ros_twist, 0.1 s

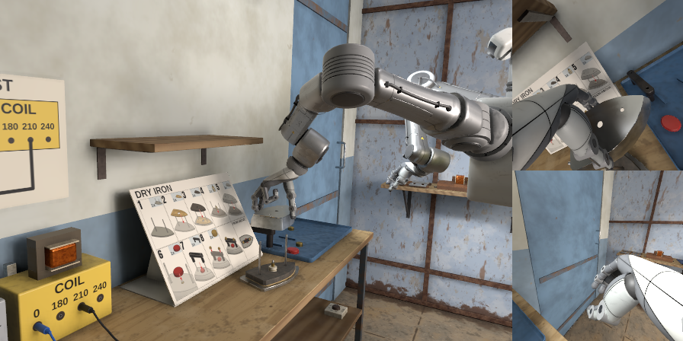R 501 -147 200, 60 12 -79, 53 -80 28, 32, tips 15 27 134, 26 75 135, 7 75 136, -11 43 71. L 519 460 172, 0 0 -100, -89 -45 0, 94, tips 10 4 134, 26 -106 136, 7 -107 135, -11 -46 60. Base. Camera -299 1240 448, 75 -64 -13, -65 -76 3

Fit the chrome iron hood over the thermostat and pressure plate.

right_twist: {linear: {x: 0.000, y: 0.000, z: 0.000}, angular: {x: 0.00, y: 0.00, z: 0.00}}
right_gripper: {position: 0.032}
right_thumb: {thumb_x: 0.000, thumb_y: 0.000, thumb_z: 0.000}
right_index: {index_x: 0.000, index_y: 0.000, index_z: 0.000}
right_middle: {middle_x: 0.000, middle_y: 0.000, middle_z: 0.000}
right_ring: {ring_x: 0.000, ring_y: 0.000, ring_z: 0.000}
left_twist: {linear: {x: -0.100, y: 0.109, z: -0.005}, angular: {x: -0.03, y: 0.02, z: -0.72}}
left_gripper: {position: 0.080}
left_thumb: {thumb_x: 0.000, thumb_y: 0.000, thumb_z: 0.000}
left_index: {index_x: 0.000, index_y: 0.000, index_z: 0.000}
left_middle: {middle_x: 0.000, middle_y: 0.000, middle_z: 0.000}
left_ring: {ring_x: 0.000, ring_y: 0.000, ring_z: 0.000}
cmd_vel: {linear: {x: 0.000, y: 0.000}, angular: {z: 0.00}}
